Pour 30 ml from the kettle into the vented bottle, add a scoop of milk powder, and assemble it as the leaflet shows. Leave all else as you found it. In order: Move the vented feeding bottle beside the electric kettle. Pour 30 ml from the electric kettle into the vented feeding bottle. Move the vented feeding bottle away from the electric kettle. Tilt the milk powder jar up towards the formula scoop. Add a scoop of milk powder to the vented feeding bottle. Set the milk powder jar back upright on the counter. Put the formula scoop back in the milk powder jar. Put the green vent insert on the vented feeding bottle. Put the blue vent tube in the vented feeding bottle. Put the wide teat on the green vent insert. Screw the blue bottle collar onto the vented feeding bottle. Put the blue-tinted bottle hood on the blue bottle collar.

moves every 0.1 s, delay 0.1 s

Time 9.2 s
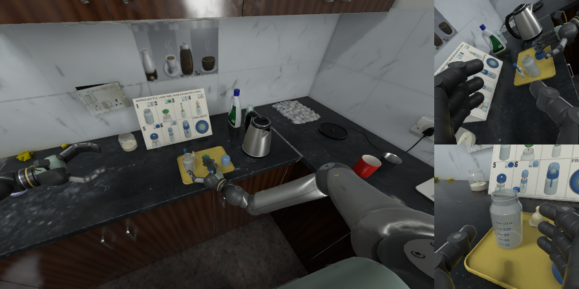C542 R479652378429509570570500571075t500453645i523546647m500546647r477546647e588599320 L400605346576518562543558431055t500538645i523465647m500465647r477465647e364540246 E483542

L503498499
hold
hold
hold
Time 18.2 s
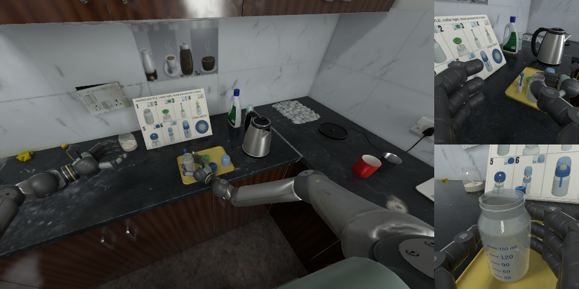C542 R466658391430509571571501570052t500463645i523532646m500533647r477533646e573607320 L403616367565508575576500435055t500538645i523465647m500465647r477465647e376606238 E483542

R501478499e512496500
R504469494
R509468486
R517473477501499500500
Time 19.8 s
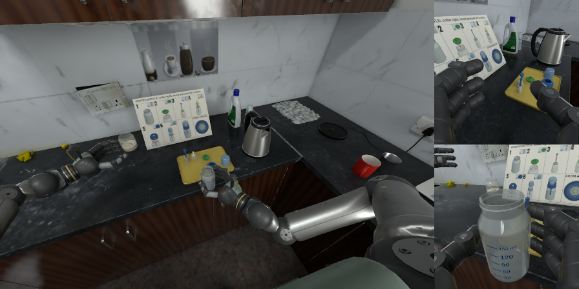C542 R494633349428509569569500572052t500463645i523532646m500533647r477533646e612595306 L403616367565508575576500435055t500538645i523465647m500465647r477465647e376606238 E483542

hold
R500499499
hold
R500499498
hold
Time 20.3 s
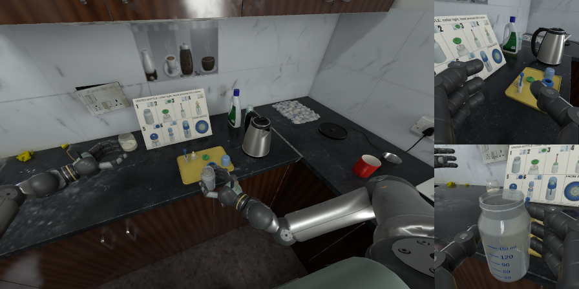C542 R493633349428509568569500573052t500463645i523532646m500533647r477533646e612595306 L403616367565509575576500435055t500538645i523465647m500465647r477465647e376606238 E483542

hold
hold
B502498498
B507493490
B516485479
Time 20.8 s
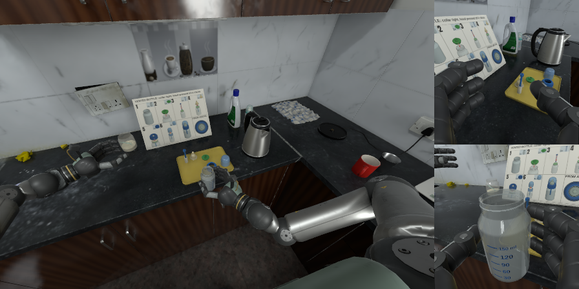C542 R493633349428509568569500573052t500463645i523532646m500533647r477533646e612595307 L403616367565508575576500435055t500538645i523465647m500465647r477465647e376606238 E483542

B525476467
L505500504 B532468458
B537462449
B541458444
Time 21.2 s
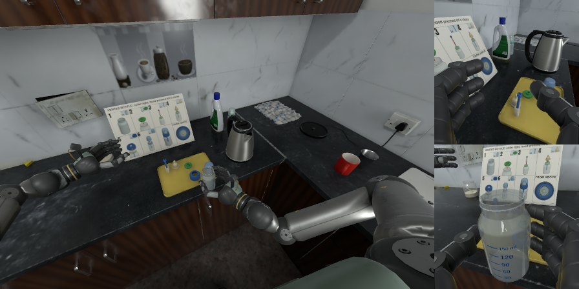C542 R494634349428509569569500573052t500463645i523532646m500533647r477533646e613595306 L404617368565508575576500435055t500538645i523465647m500465647r477465647e377606239 E483542

B543455441
B543455440
B542456440
B539460445
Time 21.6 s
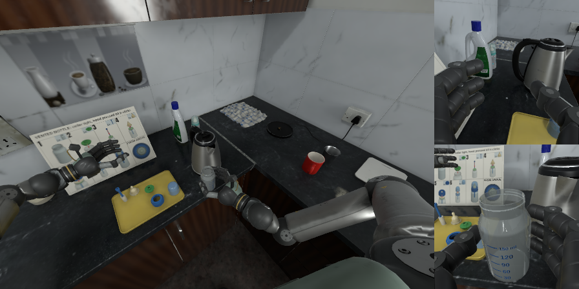C542 R493633348428509568569500573052t500463645i523532646m500533647r477533646e609595305 L403616367565509575576500435055t500538645i523465647m500465647r477465647e374606232 E483542

R500498496 B536463451
B530470460
B523478469
B514487480
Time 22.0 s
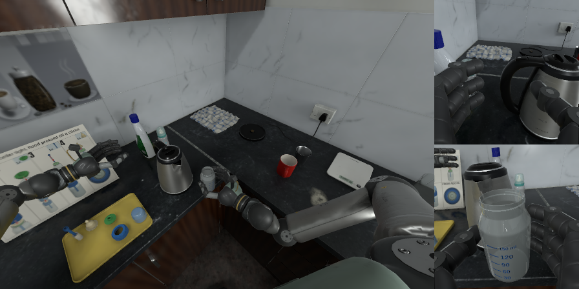C542 R493634347427509568569501573052t500463645i523532646m500533647r477533646e611595304 L403616366565509575576500435055t500538645i523465647m500465647r477465647e375606236 E483542

B505495492
hold
hold
hold
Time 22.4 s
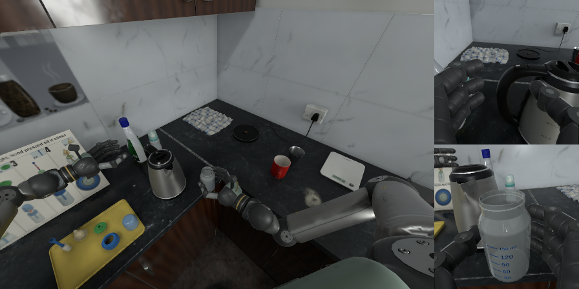C542 R493633348428509568569500573052t500463645i523532646m500533647r477533646e612595306 L403616367565508575576500435055t500538645i523465647m500465647r477465647e376606238 E483542

hold
hold
hold
hold
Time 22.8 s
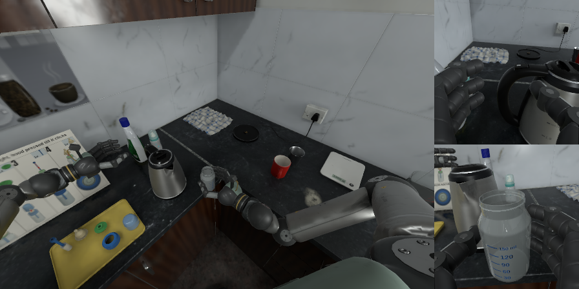C542 R493633348428509568569500573052t500463645i523532646m500533647r477533646e612595305 L403616367565509575576500435055t500538645i523465647m500465647r477465647e376606238 E483542

hold
hold
R497504510 L499515499500501500500
R493508523 L498530499500502500500
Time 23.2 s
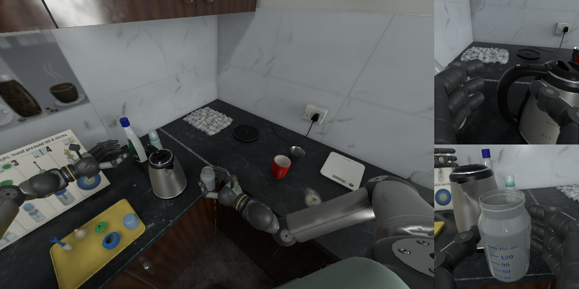C542 R493634349428509568569500573052t500463645i523532646m500533647r477533646e612595306 L403617367565508575576500435055t500538645i523465647m500465647r477465647e376606238 E483542

R489512534 L497536500500502500500
R486515540e481502515 L497533499
R486516543e478503516 L499519498500501500500
R486516543e476505515 L500505498
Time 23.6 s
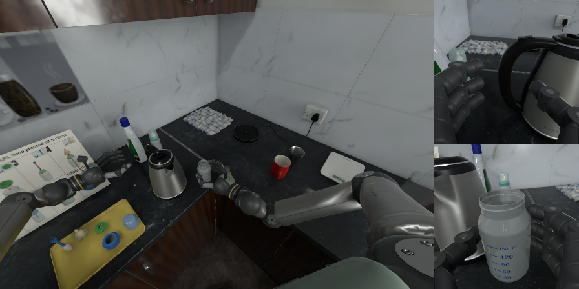C542 R488640365428508568569500573052t500463645i523532646m500533647r477533646e606596310 L402632366567508574574500433055t500538645i523465647m500465647r477465647e378607241 E483542

R487516541e475506514
R487515542e473506513
R487515542e472507512
R488516539e471509510 L501499499
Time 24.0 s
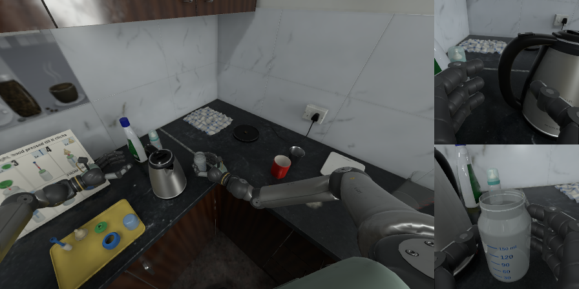C542 R481647384428508568569500573052t500463645i523532646m500533647r477533646e595599316 L401632366567508573574500432055t500538645i523465647m500465647r477465647e378607242 E483542

R491518527e475510505
R496518512e481510501
R500515503
R501511499
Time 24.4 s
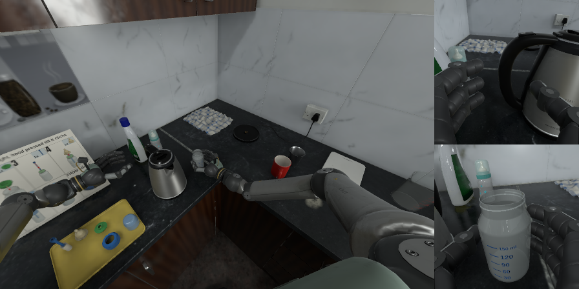C542 R478655394428508568569500573052t500463645i523532646m500533647r477533646e585603318 L402632366567509573574500432055t500538645i523465647m500465647r477465647e378607241 E483542

hold
R501501499
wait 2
R500499499
hold
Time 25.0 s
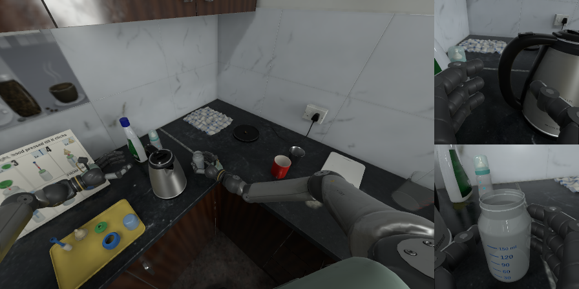C542 R478657394428509569569500573052t500463645i523532646m500533647r477533646e583605318 L402632366567508573574500432055t500538645i523465647m500465647r477465647e378607242 E483542

R501500499
R501502499
R501503499
R500504499
R500504499
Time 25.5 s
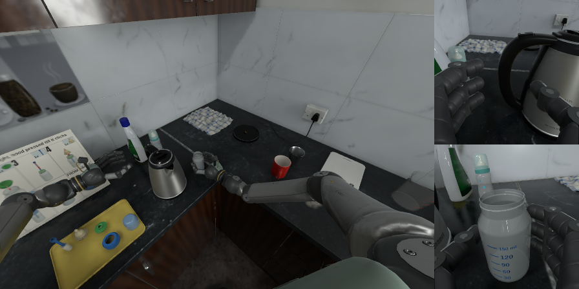C542 R478659394428509569569500573052t500463645i523532646m500533647r477533646e583605318 L402632366567508573574500432055t500538645i523465647m500465647r477465647e378607242 E483542

R501499499
hold
hold
hold
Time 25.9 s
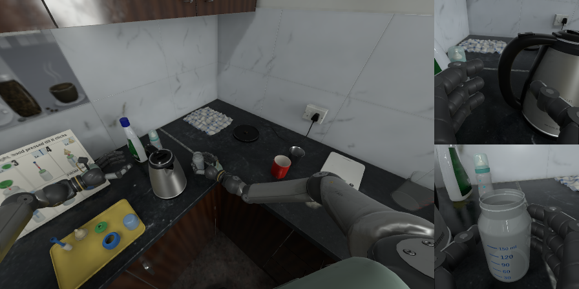C542 R478659394428509569569500573052t500463645i523532646m500533647r477533647e582606318 L402632367567508573574500432055t500538645i523465647m500465647r477465647e378607242 E483542

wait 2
Rt500508499m500495499
Rt500503500i500498500m500498500r500498500
Rt500499500i500501500m500501500r500501500
hold
R501499499t500499500i500501500m500501500r500501500
Ri500502500m500501500r500501500
Rt500498500i500503500m500503500r500503500
Rt500493500i500508500m500507500r500507500
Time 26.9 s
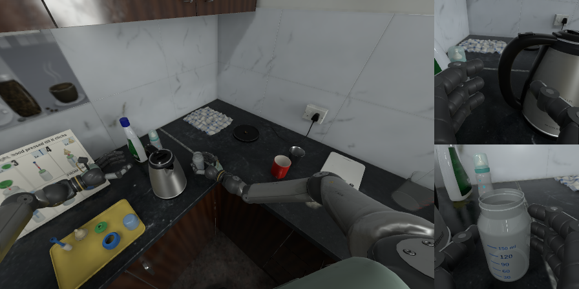C542 R478659394428509569569500573056t500461645i523533647m500535647r477535647e583606317 L402632366567508573574500432055t500538645i523465647m500465647r477465647e378607242 E483542

Rt500490500i500511500m500510500r500510500
Rt500490500i500512500m500511500r500510500
Rt500494500r500507500
Rr500504500
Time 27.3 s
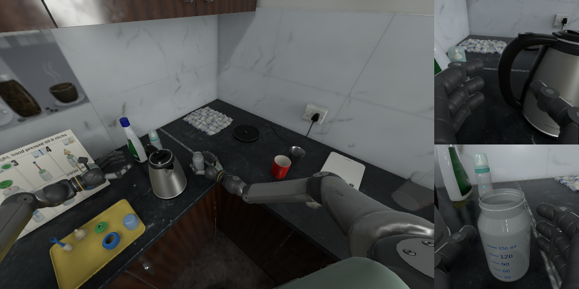C542 R478659394428509569569500573077t500451645i523546647m500546647r477546647e583606317 L402632366567508573574500432055t500538645i523465647m500465647r477465647e378607242 E483542

hold
hold
R506495494t500503500i500499500m500499500r500499500 L506502505
R513490488t500500501i500501500m500501500r500501500 L513506512500501500500
R519486483501500501500t500499500m500501500 L519510519
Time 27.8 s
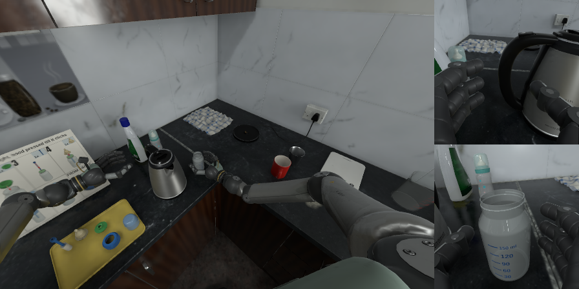C542 R480657393428509569569500573078t500452645i523547647m500547647r477547647e587604317 L403633368568508573573500432055t500538645i523465647m500465647r477465647e380607245 E483542

R520483481503500503500t500499500m500501500 L523512524500501500500
R517480483507500507500 L524511524500502501500
R513479488509500509500e504505494 L521509522
R509481491509500509500 L519506519
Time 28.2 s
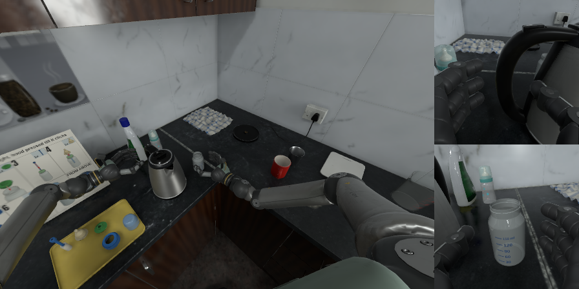C542 R487650386428499569569500572079t500451645i523548647m500548647r477548647e593604313 L412638379570508571572500430055t500538645i523465647m500465647r477465647e386606258 E483542

R505486493507500507500 L517502516
R503492495 L513500512
L510500508
R501499499501500501500 L505499503
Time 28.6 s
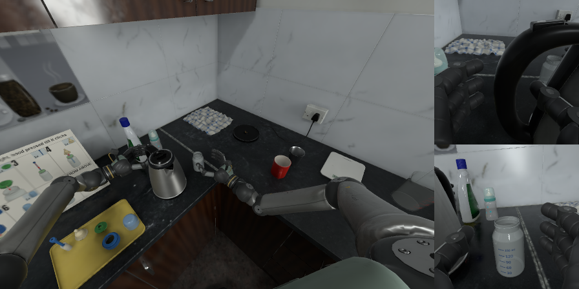C542 R489645383428489569569500572079t500451645i523548647m500548647r477548647e594605312 L419640385570509571572500430055t500538645i523465647m500465647r477465647e390606263 E483542

hold
L500499499
Lt500498500i500502500m500502500r500502500
R500499499 Lt500495500i500505500m500505500r500505500
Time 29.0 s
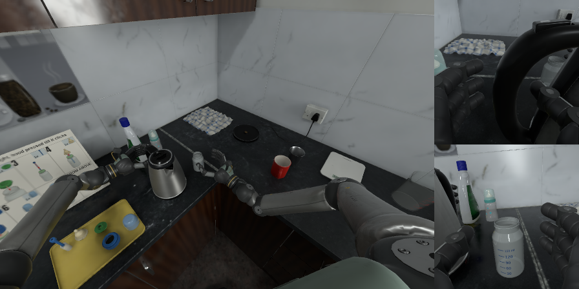C542 R490645383428488569569500572079t500451645i523548647m500548647r477548647e593606312 L420640386569509571572500430055t500538645i523465647m500465647r477465647e391605264 E483542

Li500505500m500505500r500505500
Lt500495500i500505500m500505500r500505500
Lt500495500i500506500m500506500r500506500
Lt500495500i500506500m500506500r500506500
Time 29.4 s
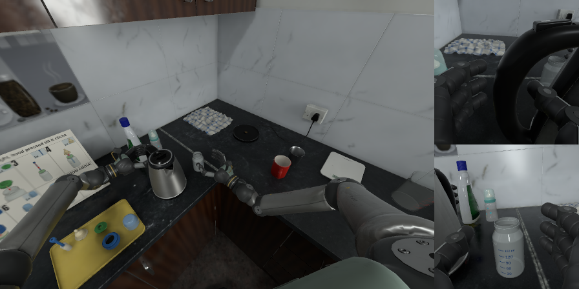C542 R489645383428488569569500572079t500451645i523548647m500548647r477548647e593606312 L420640386569509571572500430047t500534645i523469647m500469647r477469647e391605264 E483542

Lt500495500i500506500m500506500r500506500
Lt500495500i500506500m500506500r500506500
Lt500495500i500506500m500506500r500506500
Lt500495500i500506500m500506500r500506500
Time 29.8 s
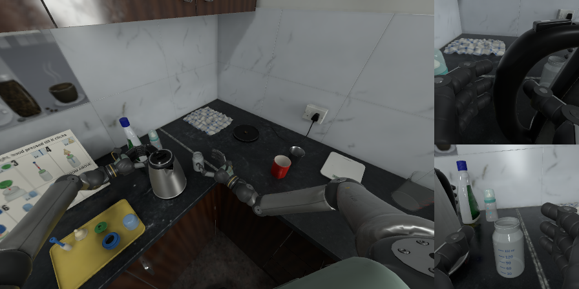C542 R489645383428488569569500572079t500451645i523548647m500548647r477548647e593606312 L420640386569509571572500430035t500528645i523476647m500476647r477476647e391605264 E483542

Lt500495500i500506500m500501500r500506500
Lt500495500i500506500r500501500
Lt500499500i500506500r500500499
Lt500494498i500504498m500505498r500506498
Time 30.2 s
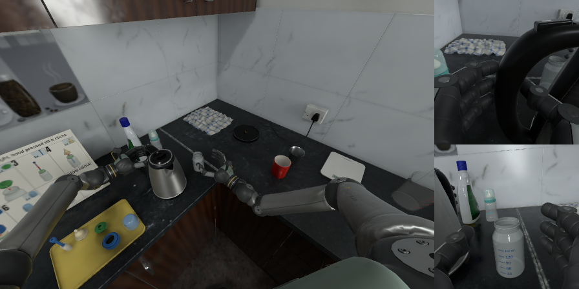C542 R489645383428488569569500572079t500451645i523548647m500548647r477548647e593606312 L420640386569509572572500430028t500524645i523482647m500478647r477479647e391605264 E483542

Lt500481493i500510496m500513496r500514496
Lt500470485i500517492m500519493r500520493
Lt500467482i500519492m500520493r500521492
Lr500521492
Lt500468483m500520493
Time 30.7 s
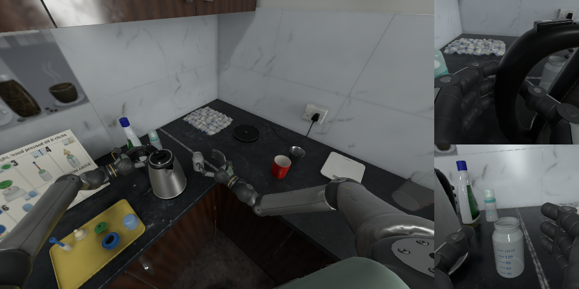C542 R489645383428488569569500572079t500451645i523548647m500548647r477548647e593606312 L420640386569509572572501430023t500521644i523484646m500480646r477481647e391605264 E483542

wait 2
Lt500483494i500510497m500510497r500511497
R500499499 Lt500499500i500501500m500501500r500501500
Lt500501500i500499500m500499500r500499500
hold
Lt500500499i500500499m500499499r500499499
Lt500500499i500499499
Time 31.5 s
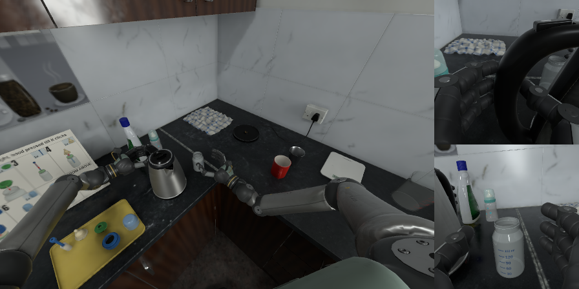C542 R489645383428488569569500572079t500451645i523548647m500548647r477548647e593606312 L420640386569509571572500430029t500524644i523481647m500477646r477478647e391605264 E483542

Lt500503500i500497500m500497500r500497500
Li500497500m500497500r500497500
Lt500503500
Lt500501500i500496500r500498500
L500499498i500496500
L498498496
L497498495t500498501i500505500m500503500r500504500
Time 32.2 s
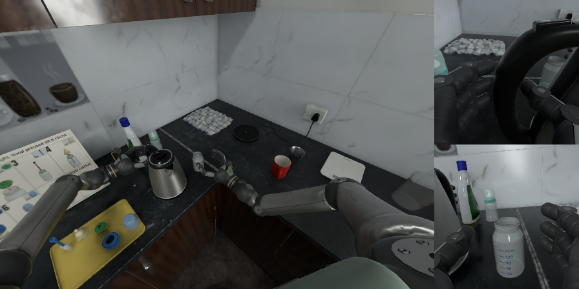C542 R489645383428488569569500572079t500451645i523548647m500548647r477548647e593606312 L420640386569509571572500430034t500526644i523476647m500475646r477475647e390606264 E483542

Lt500496501i500505500m500505500r500505500
Li500505500r500505500
Lt500495500i500505500m500505500r500505500
Lt500499500i500505500m500501500r500501500
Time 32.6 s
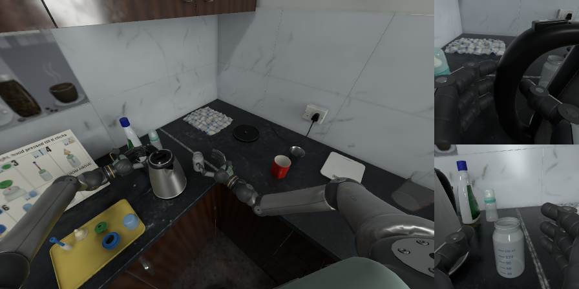C542 R489645383428488569569500572079t500451645i523548647m500548647r477548647e593606312 L419640385569509572572500430028t500524645i523480647m500478647r477479647e390606263 E483542

Li500505500
Lt500486495i500506498m500507498r500507498
Lt500473488i500512495m500514495r500515495
Lt500465481i500518492m500519493r500520492
hold
Li500518492m500519493
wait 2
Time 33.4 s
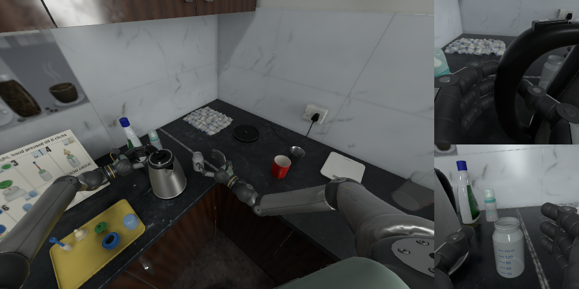C542 R489645383428488569569500572079t500451645i523548647m500548647r477548647e593606312 L419640385569509572572500431023t500521644i523483646m500480646r477481646e390606263 E483542

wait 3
L500498498
hold
hold
L501495498497500496500
L501491498494500493500
L501485498491501490500
L500478498490500489500t500467483i500516493r500522492
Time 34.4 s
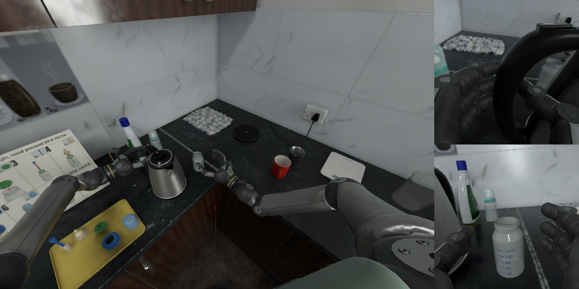C542 R489645383428488569569500572079t500451645i523548647m500548647r477548647e594606311 L419638385570509571571489431024t500521644i523485646m500479646r477477647e390606263 E483542

L501472499494498492500
L502470498498495496500i500512495r500529489
L500471498501491501500
L499476498503487503500
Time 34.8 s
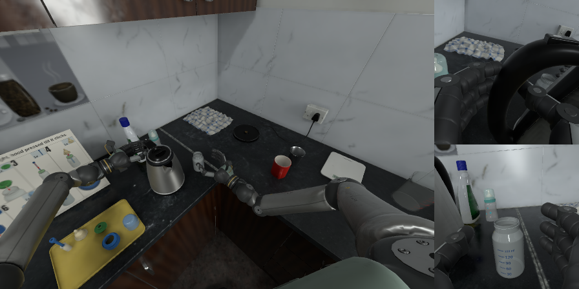C542 R490645383428488569569500572079t500451645i523548647m500548647r477548647e594606311 L419629385566509575575485435026t500521644i523486645m500478647r477473648e389608258 E483542

L500480500504485504500
L500482500504485504500e505516480
L500481500504485504500
L500482499503485505500
